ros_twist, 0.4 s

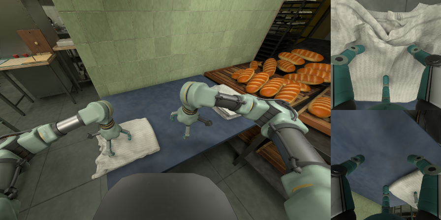R 470 -94 129, 26 0 -97, -48 87 -13, 107, tips 0 -61 147, 53 31 147, -54 31 147. L 434 261 24, 0 0 -100, 58 82 0, 106, tips 0 62 147, 53 -30 146, -53 -31 146. Base. Head 0 42. Camera 109 1 561, 74 0 -67, 0 -100 0

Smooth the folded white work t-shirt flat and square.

right_twist: {linear: {x: 0.000, y: 0.000, z: 0.000}, angular: {x: 0.00, y: 0.00, z: 0.00}}
right_gripper: {position: 0.107}
right_thumb: {thumb_x: 0.000, thumb_y: 0.000, thumb_z: 0.000}
right_index: {index_x: 0.000, index_y: 0.000, index_z: 0.000}
right_middle: {middle_x: 0.000, middle_y: 0.000, middle_z: 0.000}
left_twist: {linear: {x: -0.006, y: 0.010, z: -0.002}, angular: {x: 0.00, y: 0.00, z: -0.02}}
left_gripper: {position: 0.104}
left_thumb: {thumb_x: 0.000, thumb_y: -0.002, thumb_z: 0.000}
left_index: {index_x: -0.001, index_y: -0.001, index_z: 0.003}
left_middle: {middle_x: 0.004, middle_y: 0.002, middle_z: 0.002}
cmd_vel: {linear: {x: 0.000, y: 0.000}, angular: {z: 0.000}}
head: {pan: 0.00, tilt: 0.00}
